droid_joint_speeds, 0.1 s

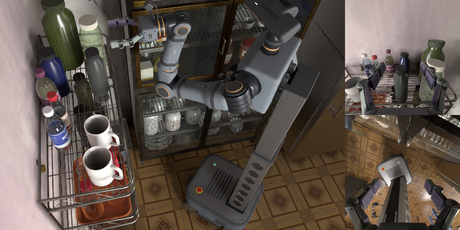R joints -41 -6 123 -4 -82 22, 214 -203 866, 0 0 -100, -42 -91 0, 106. L joints 66 3 125 -41 -103 -6, 492 377 1624, 74 67 -7, 68 -74 1, 88. Torso joints 891. Camera -85 992 2326, 28 -51 -81, -85 -52 4

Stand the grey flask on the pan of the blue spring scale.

[0.01, 0.03, 0.00, 0.03, 0.00, 0.02, 0.00, 0.00, -0.05, -0.01, -0.04, 0.02, -0.02, 0.17, 0.000]
